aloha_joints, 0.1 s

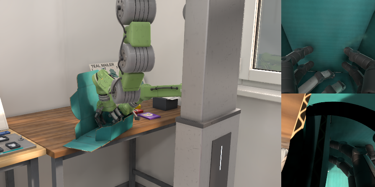R joints -13 -38 44 74 11 -37 -89, 503 -94 834, 74 18 -65, -31 94 -10, 7, tips 18 -14 144, 18 9 144, -18 7 144, -18 -15 144. L joints -24 -5 30 71 44 -103 -104, 454 -25 823, 8 -26 -96, 94 33 -1, 63, tips 18 40 146, 18 -39 146, -18 -40 147, -18 39 147. Torso joints 788. Base. Camera -719 1044 1324, 66 -73 -21, -74 -67 2
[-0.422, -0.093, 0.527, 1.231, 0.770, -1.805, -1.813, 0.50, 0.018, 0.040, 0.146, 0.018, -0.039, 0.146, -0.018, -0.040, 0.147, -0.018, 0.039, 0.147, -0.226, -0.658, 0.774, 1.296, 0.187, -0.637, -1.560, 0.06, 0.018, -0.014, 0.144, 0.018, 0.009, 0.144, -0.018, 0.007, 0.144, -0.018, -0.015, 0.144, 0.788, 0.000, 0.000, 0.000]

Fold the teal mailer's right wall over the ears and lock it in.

[-0.424, -0.093, 0.533, 1.231, 0.770, -1.814, -1.805, 0.48, 0.019, 0.038, 0.148, 0.018, -0.039, 0.147, -0.018, -0.040, 0.147, -0.018, 0.039, 0.146, -0.222, -0.657, 0.768, 1.311, 0.200, -0.647, -1.564, 0.00, 0.018, -0.014, 0.144, 0.018, 0.003, 0.142, -0.019, 0.002, 0.142, -0.018, -0.011, 0.143, 0.786, 0.000, 0.000, 0.000]
